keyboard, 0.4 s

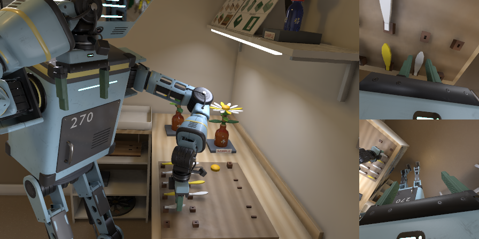R -211 213 640, 0 100 0, -52 0 -85, 110. L 48 691 876, 0 100 2, 10 2 -100, 34. Base. Camera 733, 3 36 93, 100 -7 0

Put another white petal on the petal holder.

L> f8 s1
